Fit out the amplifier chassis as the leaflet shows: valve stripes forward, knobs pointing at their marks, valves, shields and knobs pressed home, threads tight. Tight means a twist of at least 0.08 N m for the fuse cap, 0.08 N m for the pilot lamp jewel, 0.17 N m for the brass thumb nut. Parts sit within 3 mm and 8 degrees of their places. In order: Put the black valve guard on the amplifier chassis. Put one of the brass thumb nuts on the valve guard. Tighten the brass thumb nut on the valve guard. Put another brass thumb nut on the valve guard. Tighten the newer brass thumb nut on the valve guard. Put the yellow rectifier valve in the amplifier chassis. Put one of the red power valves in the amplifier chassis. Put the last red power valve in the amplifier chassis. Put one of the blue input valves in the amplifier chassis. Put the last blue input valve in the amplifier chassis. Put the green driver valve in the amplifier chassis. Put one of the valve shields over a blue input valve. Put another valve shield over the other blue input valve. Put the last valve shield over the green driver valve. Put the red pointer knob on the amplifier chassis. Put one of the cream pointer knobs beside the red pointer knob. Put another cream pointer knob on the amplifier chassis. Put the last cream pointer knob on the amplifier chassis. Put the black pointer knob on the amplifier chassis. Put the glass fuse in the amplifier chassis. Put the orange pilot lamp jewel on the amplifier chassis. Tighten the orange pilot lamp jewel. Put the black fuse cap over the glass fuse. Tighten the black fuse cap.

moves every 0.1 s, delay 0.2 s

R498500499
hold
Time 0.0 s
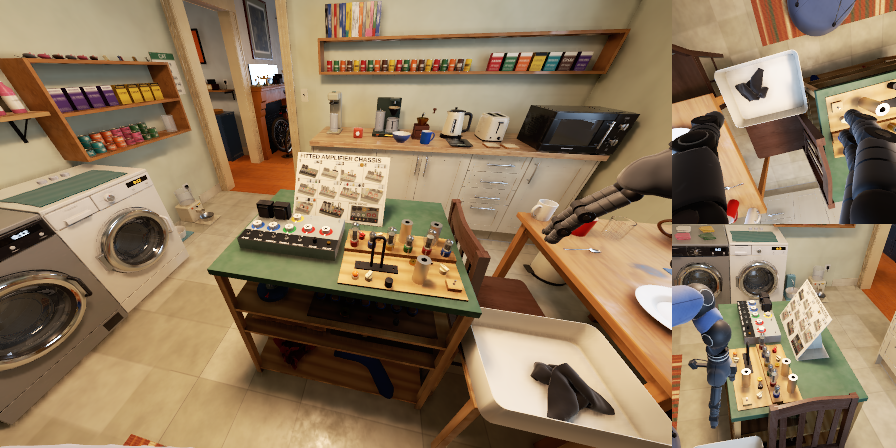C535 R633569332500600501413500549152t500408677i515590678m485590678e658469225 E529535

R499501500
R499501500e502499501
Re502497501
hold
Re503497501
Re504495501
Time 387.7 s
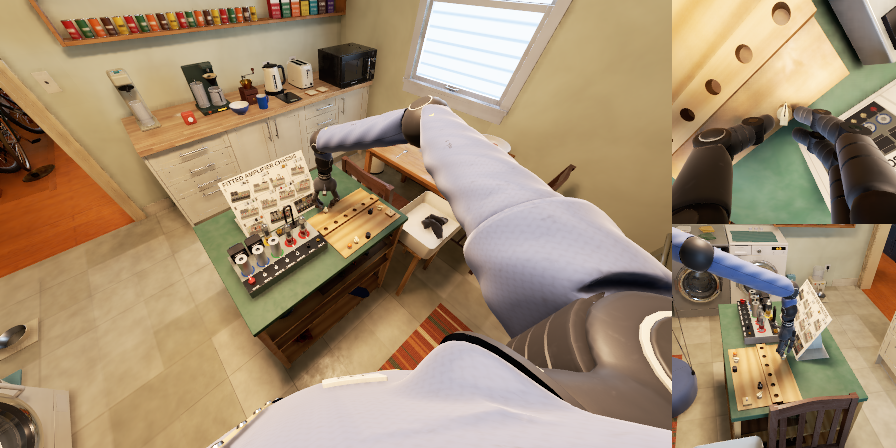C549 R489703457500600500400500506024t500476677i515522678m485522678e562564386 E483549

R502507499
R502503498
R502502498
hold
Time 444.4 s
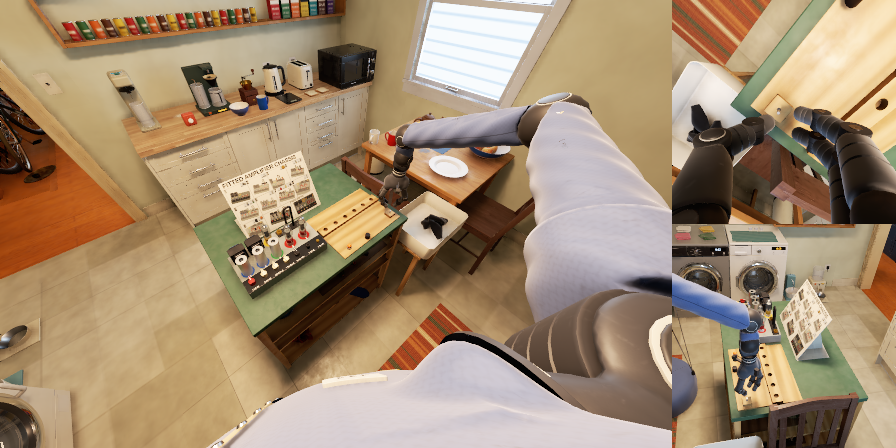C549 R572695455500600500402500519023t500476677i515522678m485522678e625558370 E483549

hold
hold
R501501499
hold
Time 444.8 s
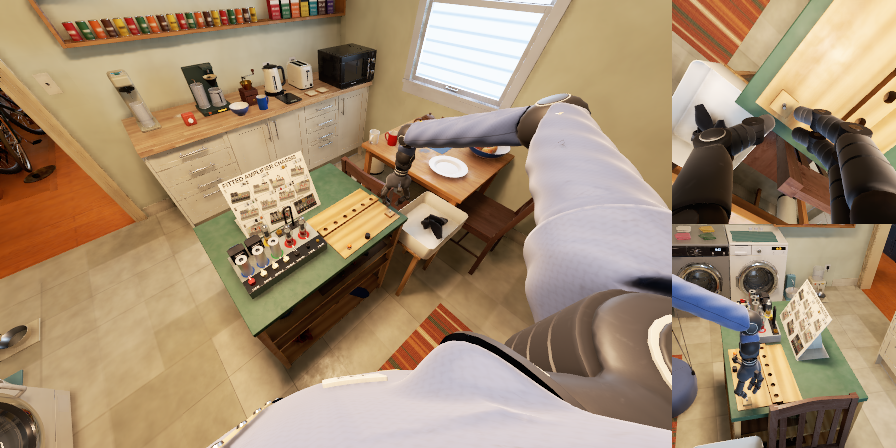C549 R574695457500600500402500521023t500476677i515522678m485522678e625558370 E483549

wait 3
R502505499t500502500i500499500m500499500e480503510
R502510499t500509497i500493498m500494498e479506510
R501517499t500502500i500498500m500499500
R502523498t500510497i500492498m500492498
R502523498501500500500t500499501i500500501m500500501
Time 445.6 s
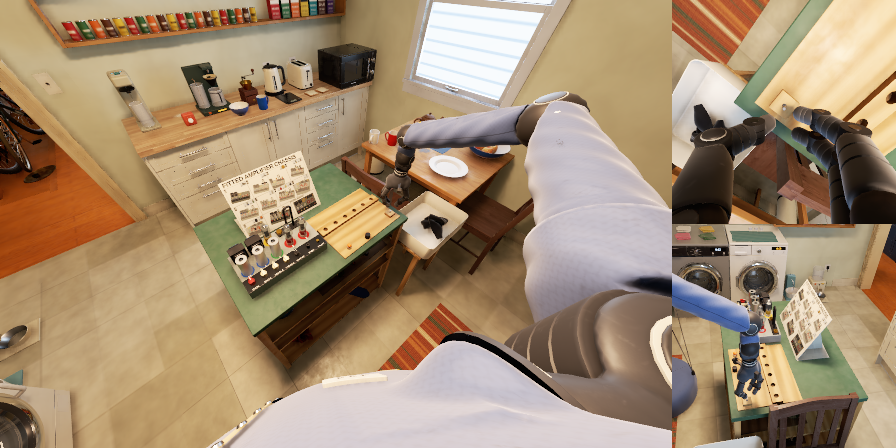C549 R574697457500600500402500521018t500479676i515520678m485520677e624557371 E483549

R502518499t500505498i500496499m500496499
R502512499t500496502i500502501m500502501
R502507499i500502501m500502501
R501504499t500496502
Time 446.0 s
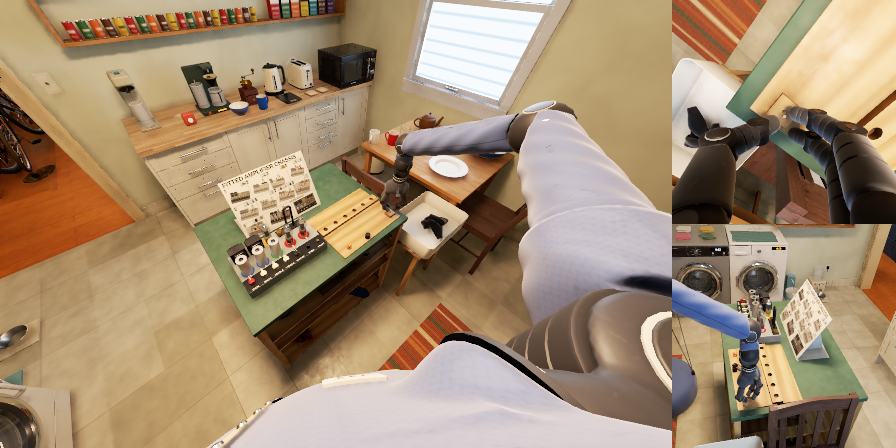C549 R574704456500600500402500521010t500484675i515516677m485516677e622562371 E483549

R501502499
hold
hold
Rt500505500i500495500m500496500
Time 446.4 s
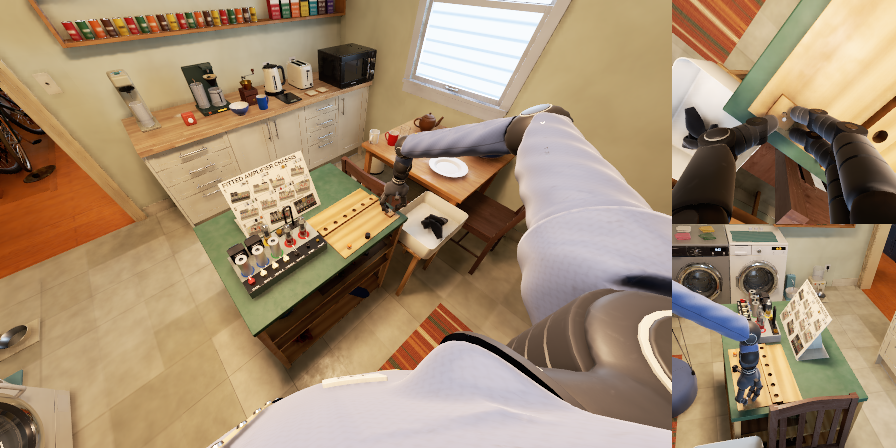C549 R574707457500600501402500521015t500481677i515518678m485518678e622564371 E483549

hold
Rt500505500i500495500m500495500
Rt500505500i500495500m500495500
Rt500505500i500495500m500495500
Rt500505500i500495500m500495500
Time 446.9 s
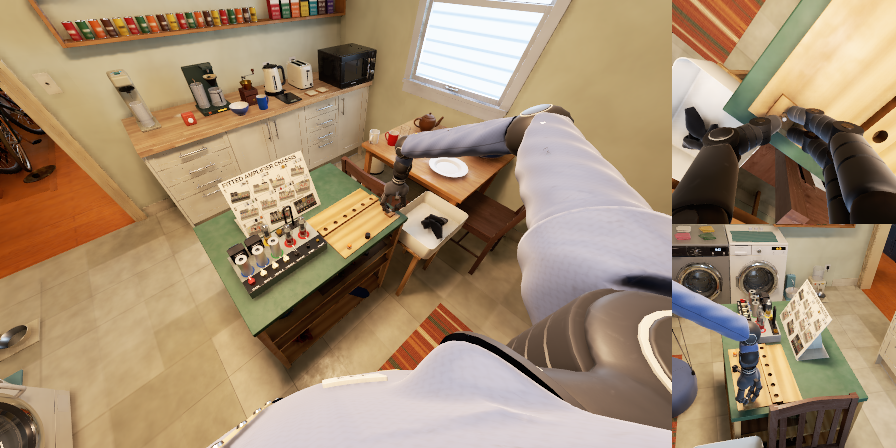C549 R574707457500600501402500521006t500486677i515513678m485514678e622564371 E483549

Rt500500499i500499500m500495500
R501499499t500502498i500497498m500499499
R501498499t500505497i500495497m500498498
R502496499t500506498
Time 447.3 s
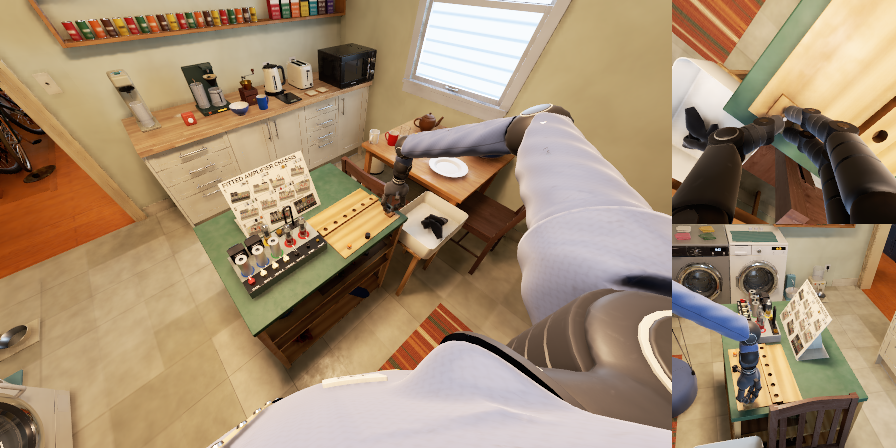C549 R574707457500600501402500521000t500489677i515510679m485509678e622563371 E483549

R502497499
hold
hold
Ri500494498
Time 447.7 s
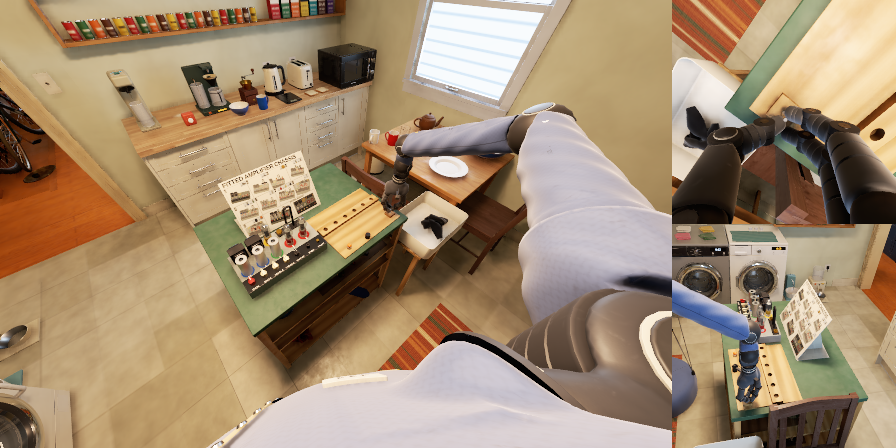C549 R574705457500600501402500521000t500491676i515510678m485507676e622563371 E483549

hold
R502497498
R502491498
R499481498500499500500
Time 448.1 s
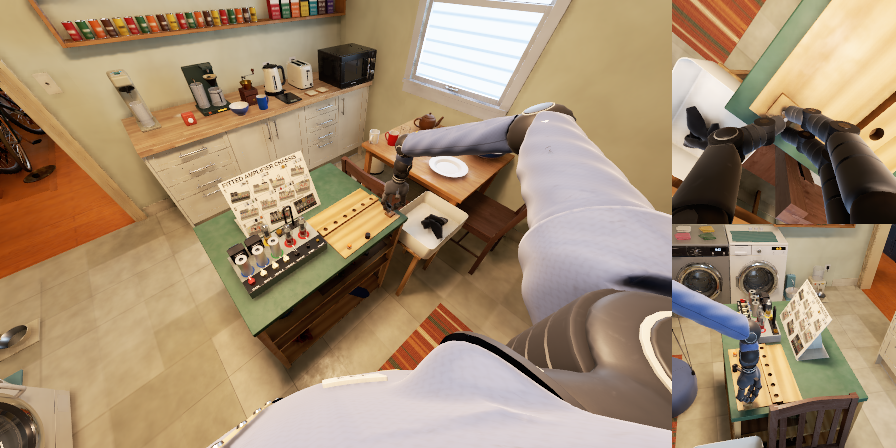C549 R574705457500600501402500521000t500491676i515510678m485507676e622563371 E483549

R495469495e489485507
R483464489500496500500
R468467479499493500500
R456476471499491500500
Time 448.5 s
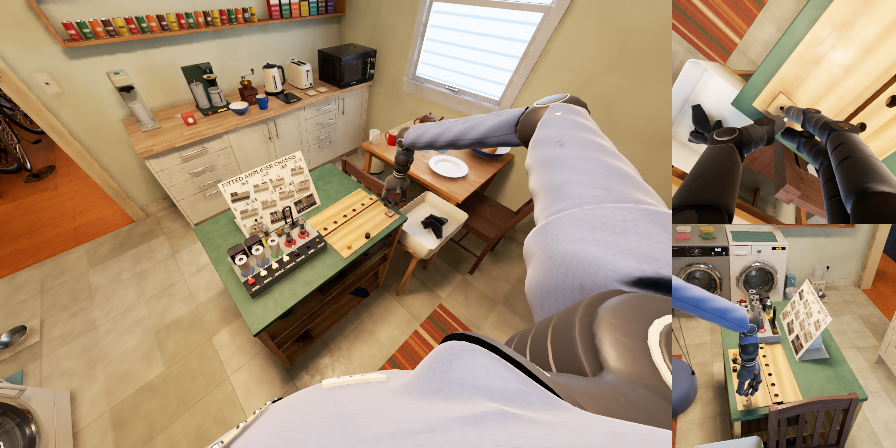C549 R572695455500600501402500520000t500491676i515510678m485507676e625558370 E483549

R450483469499490500500
R448488467499489500500
R447488467499488500500e468491517
R448489467499489500500e466491517
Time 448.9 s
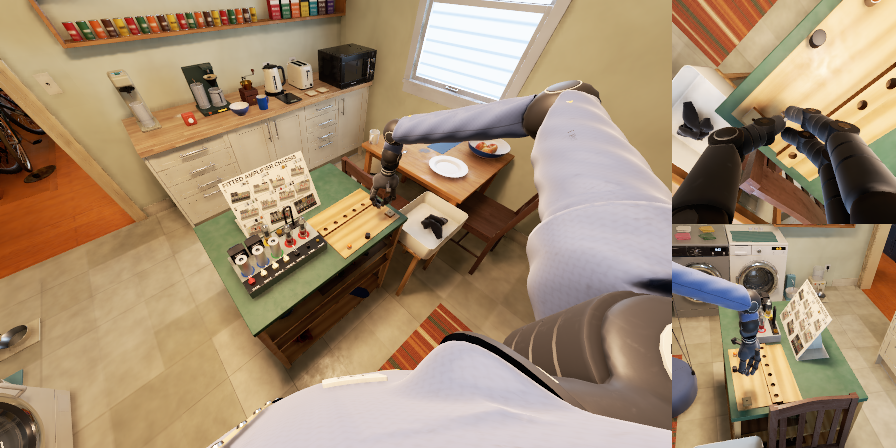C549 R553686444500600501400500506000t500491676i515510678m485507676e625552370 E483549

R449488467500489500500e463492517
R449489467499489500500e462496517
R448487468499489501500e459494517
R448491466499489501500
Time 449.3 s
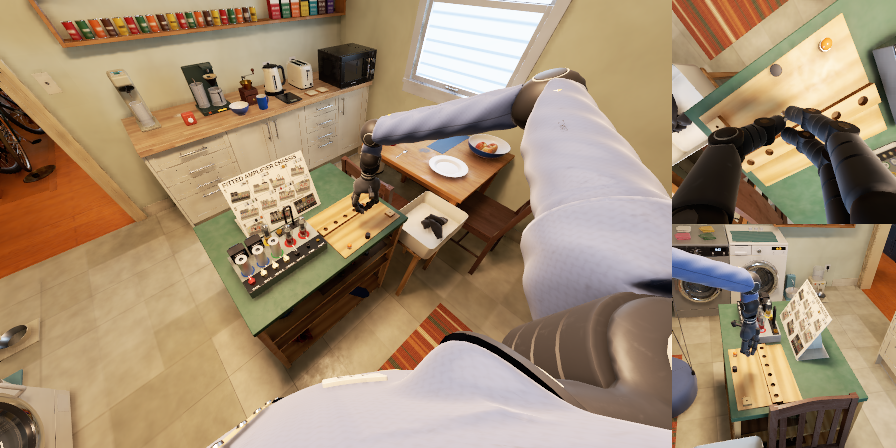C549 R531681430501600502401501490000t500491676i515510678m485507676e617548374 E483549

R448487467500489500500
R449489467499489500500e452497516
R448488467499489500500e450495515
R449488468499489500500e449495514
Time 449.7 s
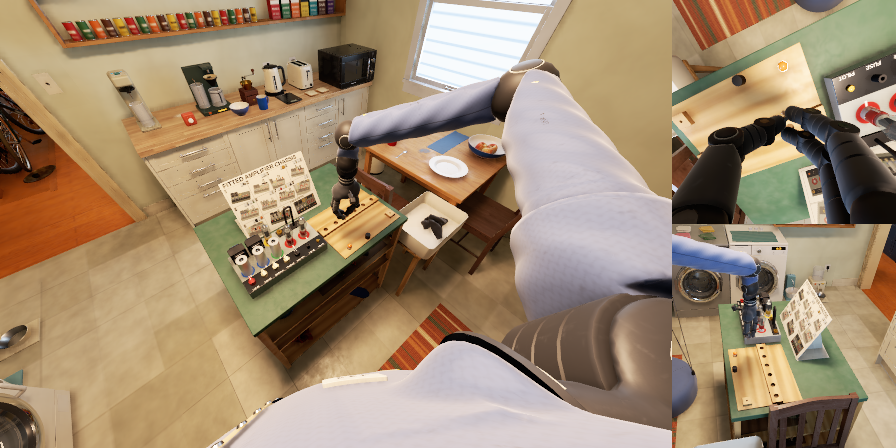C549 R508675417501600502403501474000t500491676i515510678m485507676e606545379 E483549

R448487468500489500500e447496513
R449493467500489500500e445499512
R452502468499490500500e443505510
R461513474499492500500
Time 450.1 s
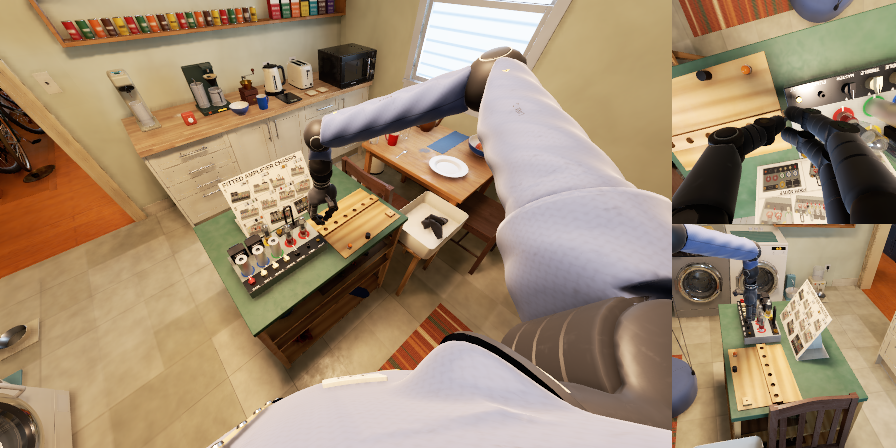C549 R486670403500600502409501459000t500491676i515510678m485507676e589540383 E483549

R475527483500495501500
R489533492500497501500
R498532497
R501524499
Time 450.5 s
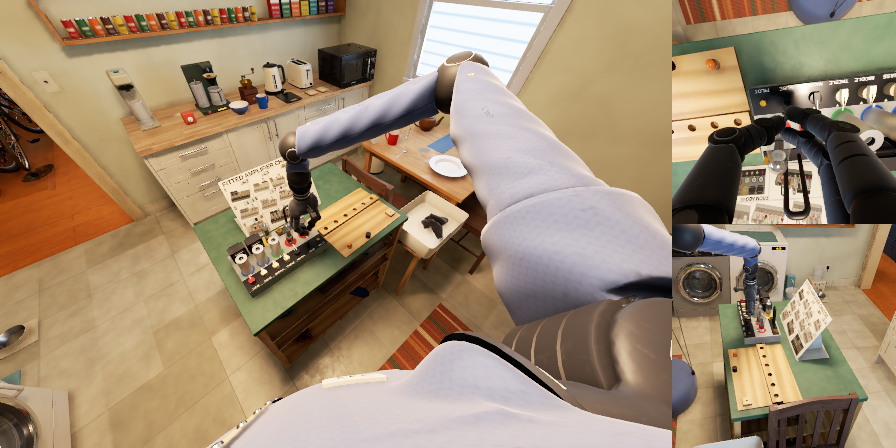C549 R472676394501600501414501450000t500491676i515510678m485507676e574543386 E483549

R502515499
R502508499e486505502
Re487503502
R501501499
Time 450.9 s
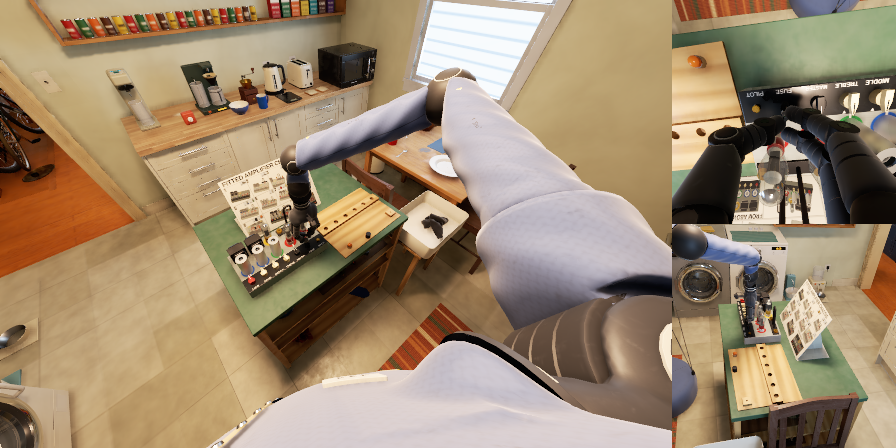C549 R471685394500600501414501449000t500491676i515510678m485507676e571550386 E483549

hold
hold
hold
Rt500503499i500493497
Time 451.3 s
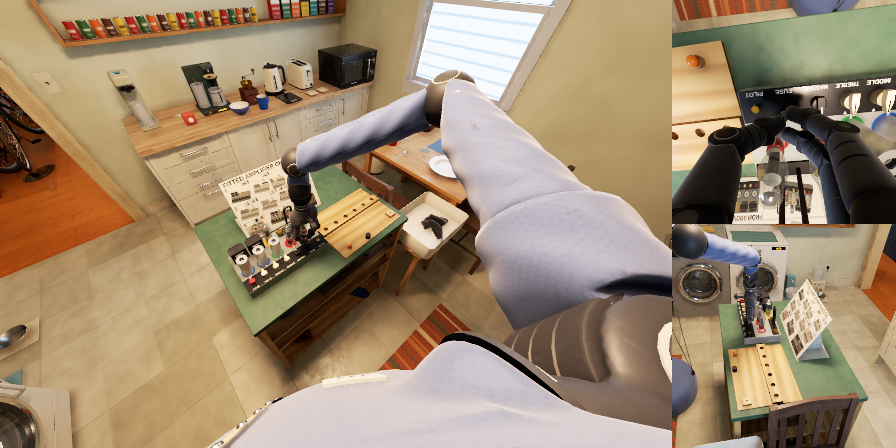C549 R471686394500600501414501449000t500491676i515510678m485507676e571551387 E483549

hold
hold
R502503499498500502500
R502505500495500504500
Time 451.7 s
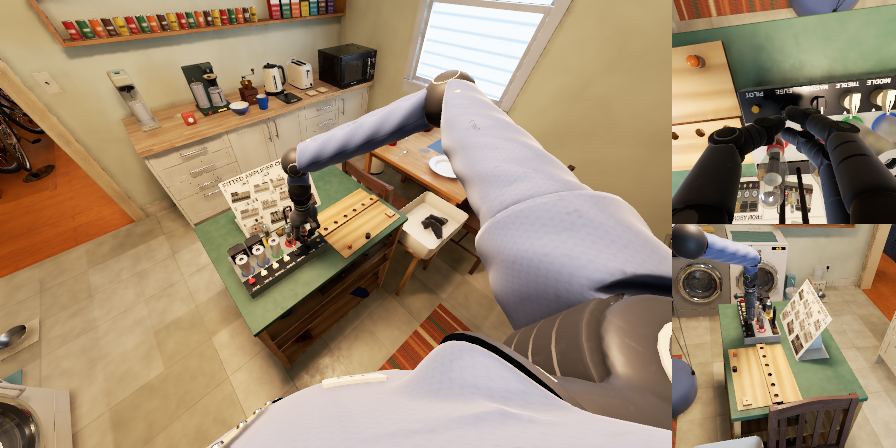C549 R471686394500600501414501449000t500491676i515510678m485507676e571551387 E483549

R503506501494500504500
R503505501494500504500
hold
hold
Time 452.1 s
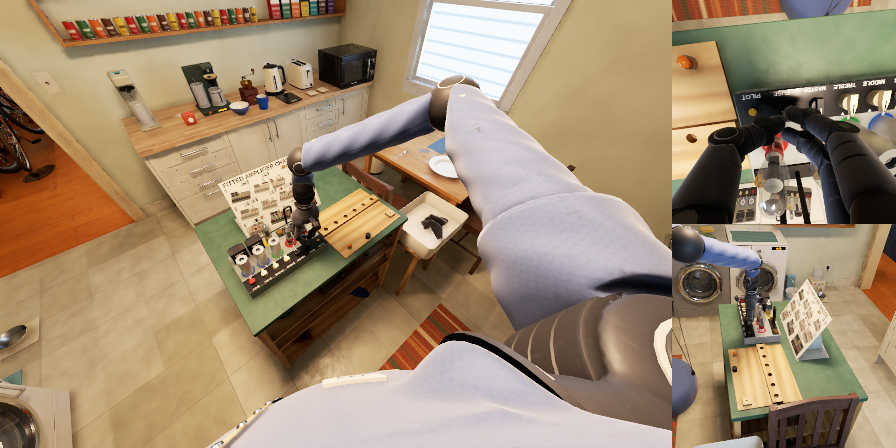C549 R471688394496600495414494449000t500491676i515510678m485507676e574554386 E483549

hold
hold
hold
hold
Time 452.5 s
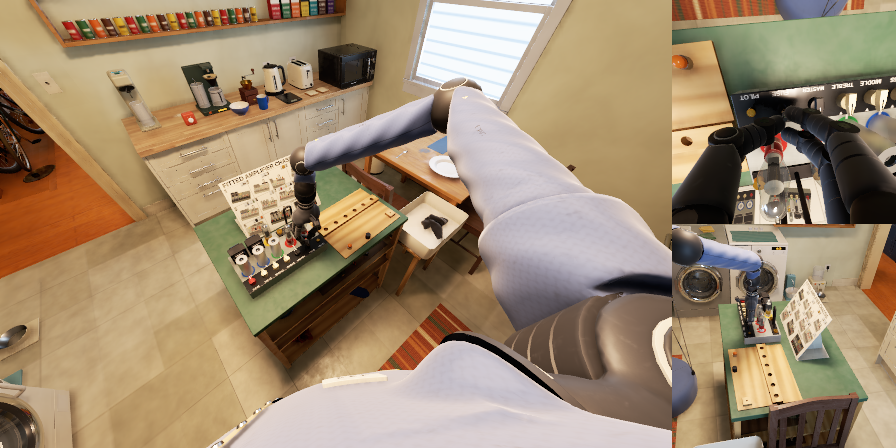C549 R471688394494600493414491449000t500491676i515510678m485507676e576555386 E483549

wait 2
R502501499
R502503498502500499500
R502504498503500499500
R501504498
R501503499
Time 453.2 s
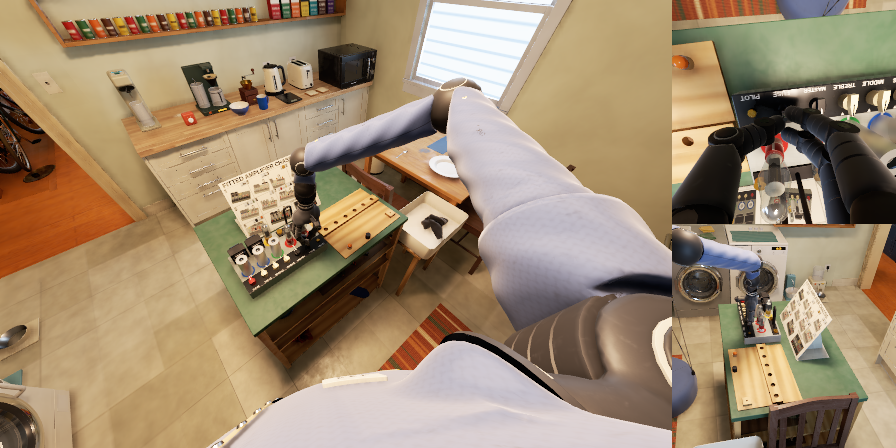C549 R471689394495600494414493449000t500491676i515510678m485507676e576555386 E483549

R501503499
R502503499
R502503499
R501504499
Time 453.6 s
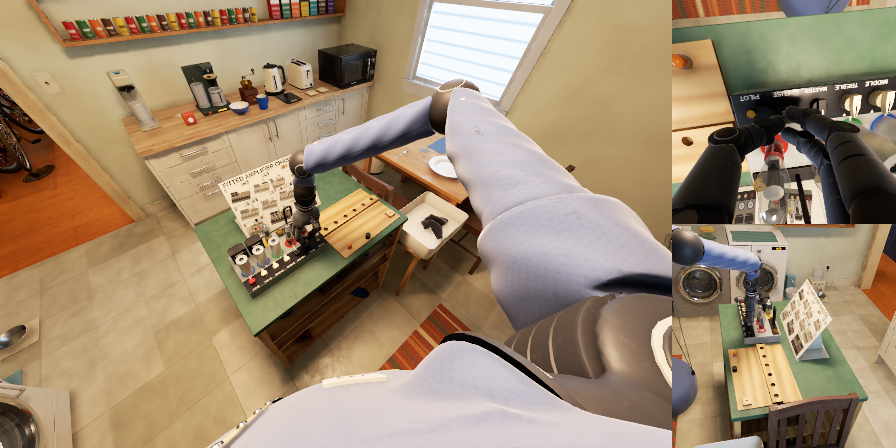C549 R471690394495600495414493449000t500491676i515510678m485507676e575555386 E483549

R501505499
R501506499
R502505499
R502506499
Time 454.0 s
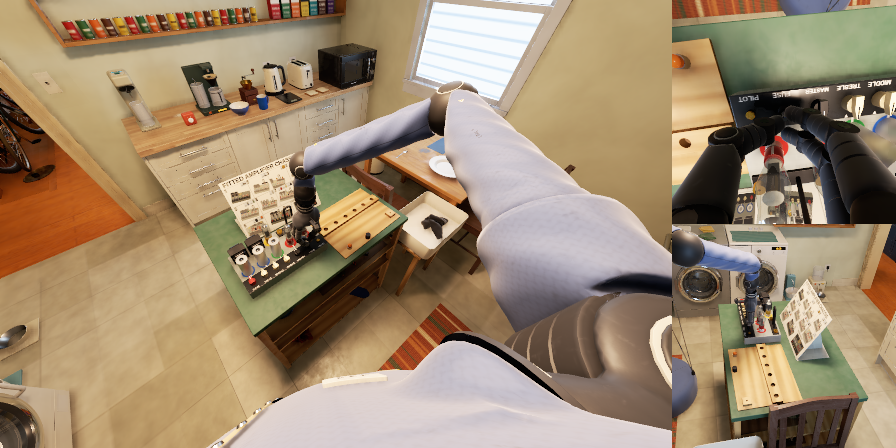C549 R471692394495600495414493449000t500491676i515510678m485507676e575556386 E483549

R502506499
R501505499
hold
hold
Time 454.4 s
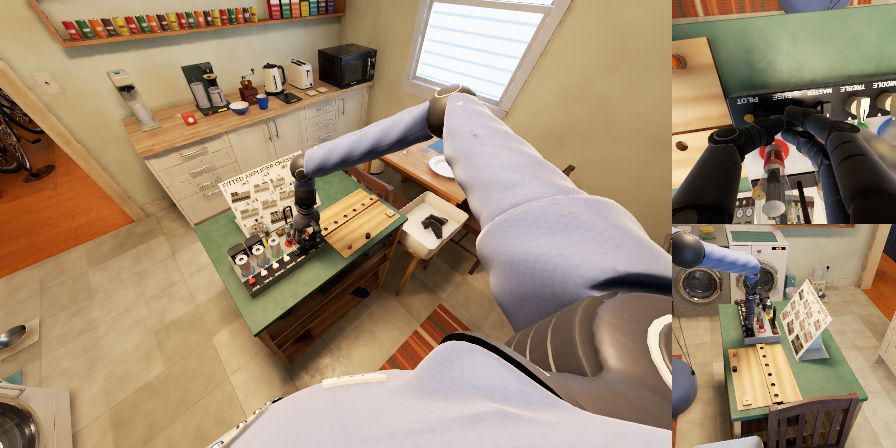C549 R472694394495600495414493449000t500491676i515510678m485507676e575558386 E483549

hold
Rt500502499i500497499
Rt500501500i500499500
Rt500498500i500502500m500502500
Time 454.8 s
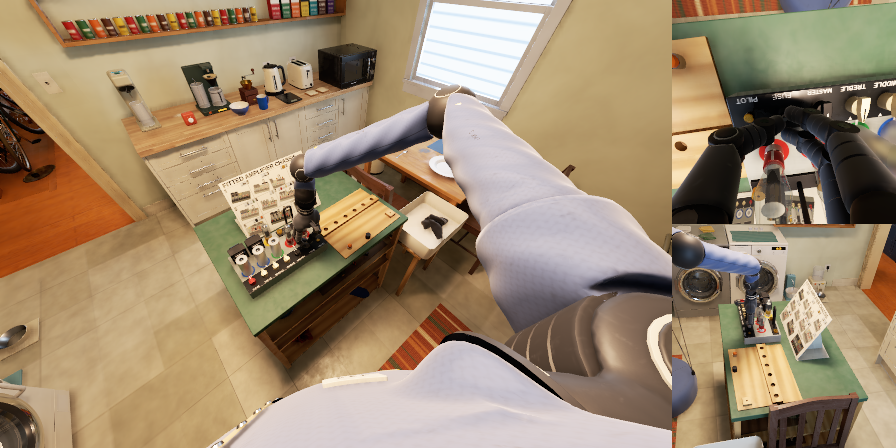C549 R471694394495600495414493449000t500491676i515510678m485507676e574558386 E483549

Rt500497500i500503500m500503500
Rt500496500i500504499m500505500
Rt500491500i500507500m500509501
Rt500486500i500512500m500515501
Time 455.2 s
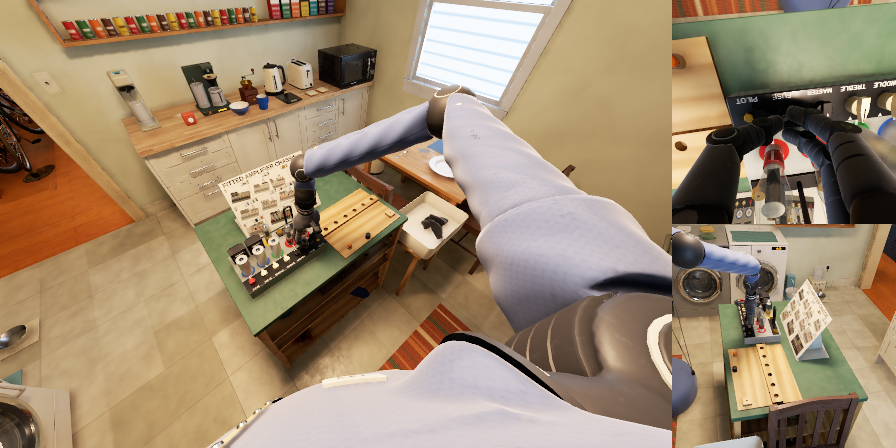C549 R471694394495600495414493449000t500488676i515513678m485509676e574558386 E483549

Rt500488500m500513501
Ri500507500m500509501
hold
hold
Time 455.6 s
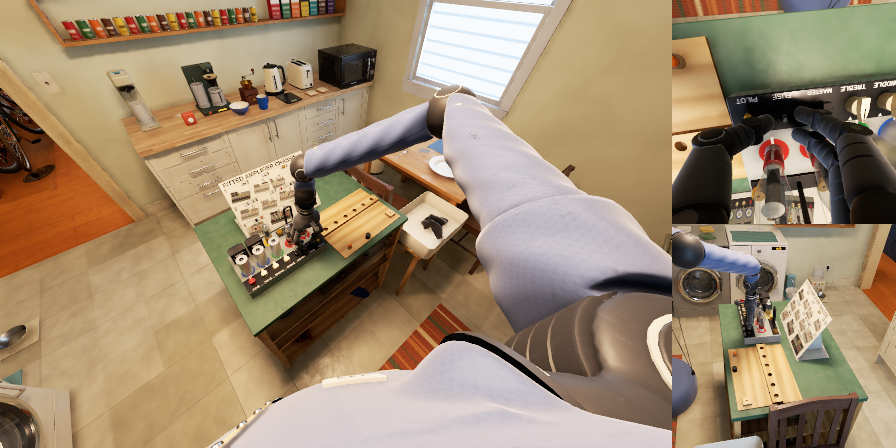C549 R471694394495600495414493449026t500475676i515524678m485523677e574558386 E483549

hold
R501497500
R501491500
R504482500500496500500e491489501
R508474500501489500500e493480502
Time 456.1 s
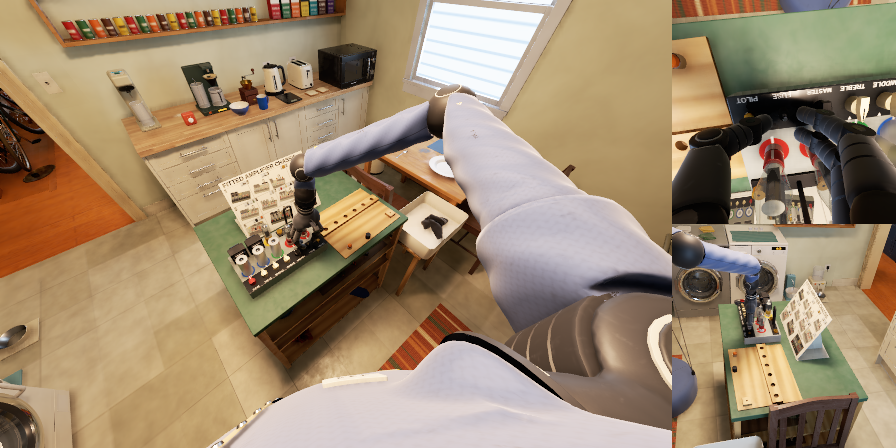C549 R471693394495600495414493449030t500473676i515526678m485525678e575558386 E483549

R514475500502479501500e498478500
R520484501502470501500e499481500
R524494503502464501500e499485499
R524501503502461501500e498487500
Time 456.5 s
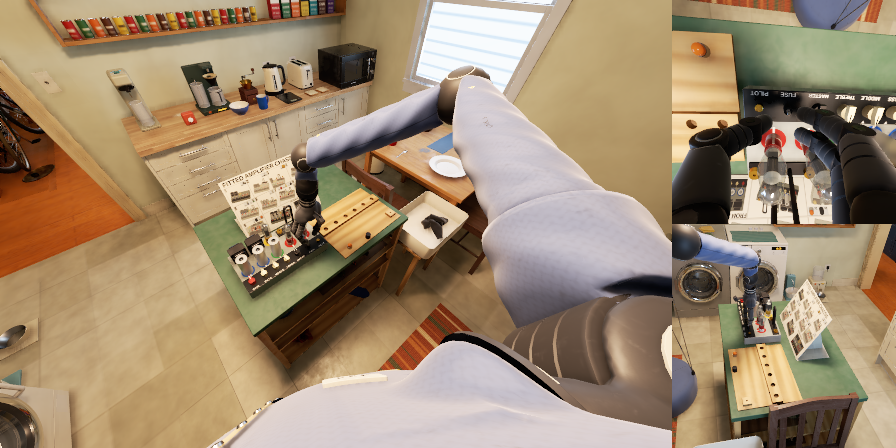C549 R475683394495600496427494432030t500473676i515526678m485525678e578549386 E483549

R524508502502461500500
R523506504502461501500
R525510502502461501500
R525508503502461501500e495492500
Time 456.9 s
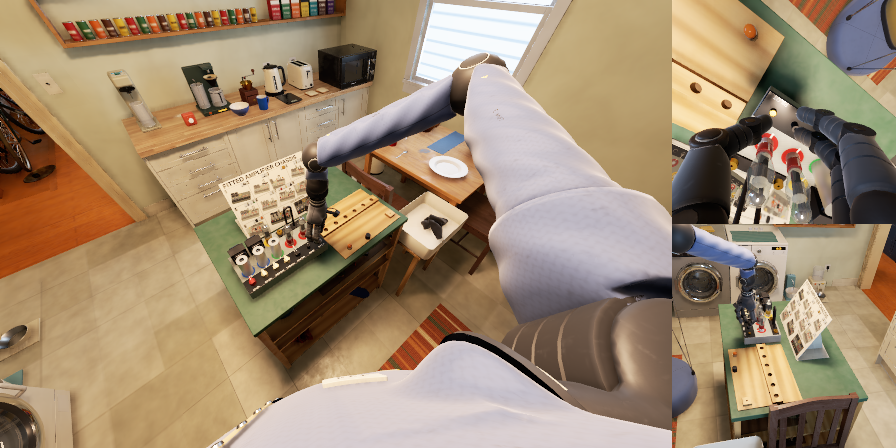C549 R484685396497600497475496403030t500473676i515526678m485525678e582543385 E483549

R524508502502461500500e500502500
R524509502502461500500e503511500
R525510502501461500500e505512500
R524509503501461501500e509516499
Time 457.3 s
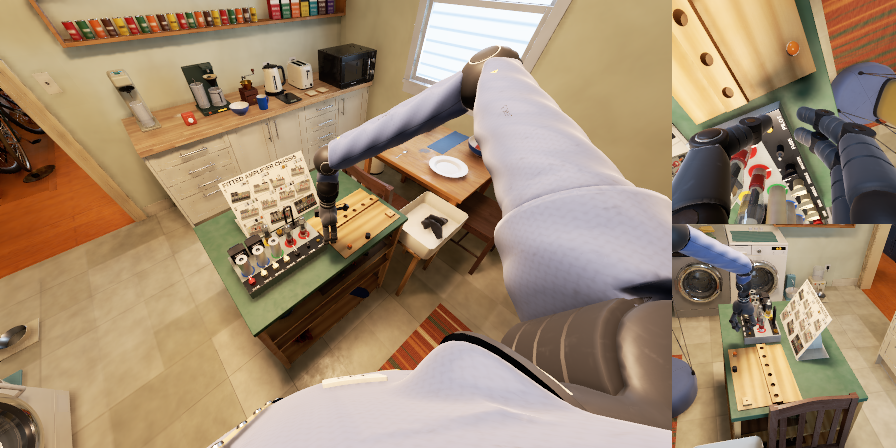C549 R494687397498600498531499405030t500473676i515526678m485525678e587539384 E483549

R524511502502461500500e514526498
R524510502502462500500e511518498
R524509502501462500500e507513499
R523508502501463500500
